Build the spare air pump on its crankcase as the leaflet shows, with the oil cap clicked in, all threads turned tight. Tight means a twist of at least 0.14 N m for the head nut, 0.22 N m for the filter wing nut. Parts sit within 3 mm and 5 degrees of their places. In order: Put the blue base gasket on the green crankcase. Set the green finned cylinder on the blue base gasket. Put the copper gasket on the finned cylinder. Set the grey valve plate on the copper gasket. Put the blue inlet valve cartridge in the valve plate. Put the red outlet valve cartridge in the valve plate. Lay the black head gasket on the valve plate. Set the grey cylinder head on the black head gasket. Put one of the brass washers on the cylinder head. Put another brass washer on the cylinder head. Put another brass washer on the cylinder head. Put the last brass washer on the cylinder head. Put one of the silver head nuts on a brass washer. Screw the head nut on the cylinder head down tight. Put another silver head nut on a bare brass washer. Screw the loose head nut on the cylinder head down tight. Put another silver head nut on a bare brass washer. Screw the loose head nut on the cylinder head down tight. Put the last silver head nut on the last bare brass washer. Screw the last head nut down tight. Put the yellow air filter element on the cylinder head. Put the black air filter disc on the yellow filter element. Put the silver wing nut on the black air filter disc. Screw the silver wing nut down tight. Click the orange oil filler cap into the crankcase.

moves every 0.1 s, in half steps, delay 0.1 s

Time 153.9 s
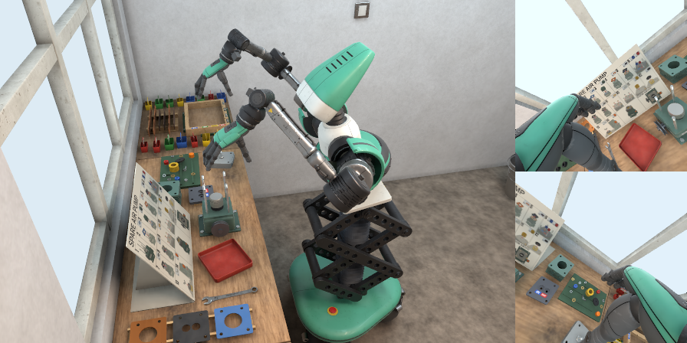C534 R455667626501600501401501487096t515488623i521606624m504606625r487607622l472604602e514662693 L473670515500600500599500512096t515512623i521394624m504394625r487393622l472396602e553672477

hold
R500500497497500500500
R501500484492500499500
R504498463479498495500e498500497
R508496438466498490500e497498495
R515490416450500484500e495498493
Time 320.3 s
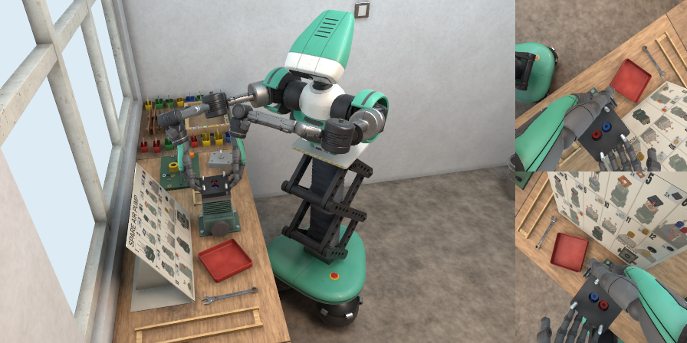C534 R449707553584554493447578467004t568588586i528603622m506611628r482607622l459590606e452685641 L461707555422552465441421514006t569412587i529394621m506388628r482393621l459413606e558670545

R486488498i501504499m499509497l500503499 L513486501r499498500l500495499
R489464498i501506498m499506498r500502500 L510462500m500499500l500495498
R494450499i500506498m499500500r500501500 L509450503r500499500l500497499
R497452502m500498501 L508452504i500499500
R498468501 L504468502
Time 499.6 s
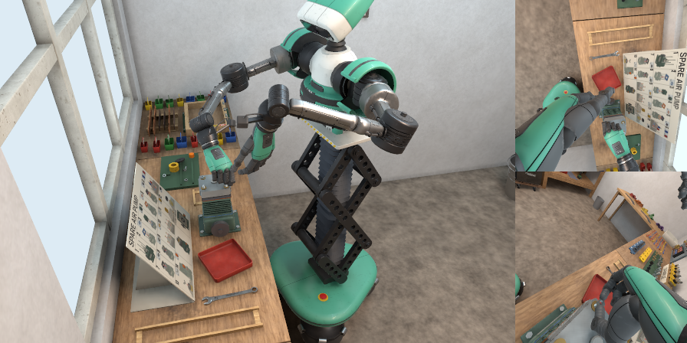C534 R465714547500600500554500416002t518534606i518558608m506544565r490542557l479541552e473658645 L481652502437541566476409534010t569412587i529391620m505384627r482390621l459407604e584639495

R497500500
R498504497
R499508498
R500508500
R500508500e500498500
R500508500e500498497
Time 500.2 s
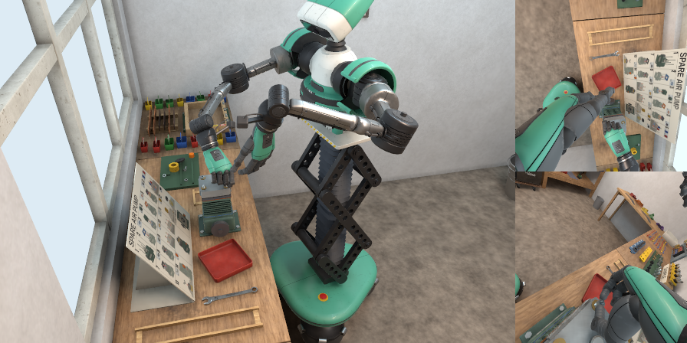C534 R465715546500600500554500416002t518534606i518558608m506544565r490542557l479541552e473659644 L481652502437541566476409534010t569412587i529391620m505384627r482390621l459407604e584639495

R500506500
hold
hold
hold
R501500502500524500500t500506497i501494497
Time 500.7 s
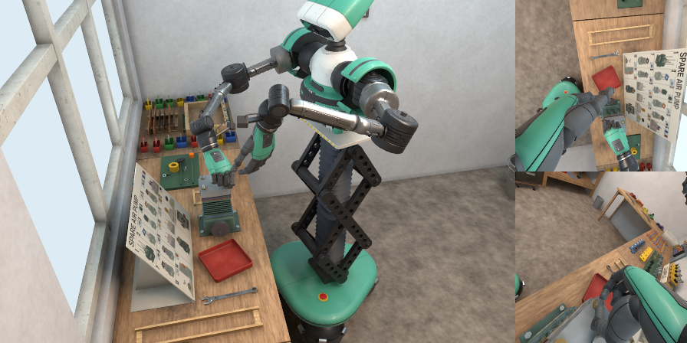C534 R465716546500600500554500416002t518534606i518558608m506544565r490542557l479541552e474659644 L481652502437541565476409534010t569412587i529391620m505384627r482390621l459407604e584639495

R500500503500548500500t500508496i501493496m500500499
R500500503500558500500r500500499l500500499e483474541
R500500503500558500500i502492496m500501498
R501500502500558500500r500501499
R501500502500560500500
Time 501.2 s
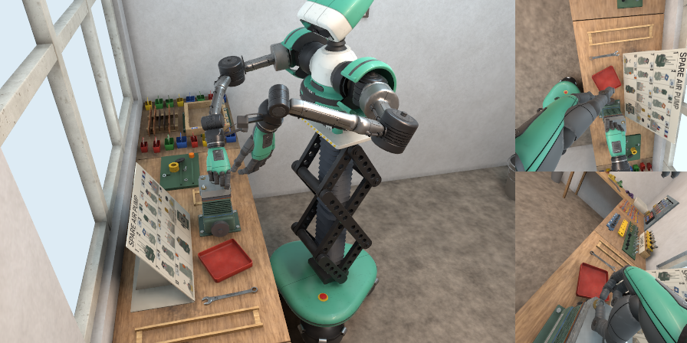C534 R465716547499600500508500400002t517534606i519558608m506545563r490543556l478541551e470652652 L481652502437541566476409534010t569412587i529391620m505384627r482390621l459407604e584639495

R501500502500560500500
R501500502500556500500
R501498502500534500500e500484493
R500500500500512500500
R500500500500502500500
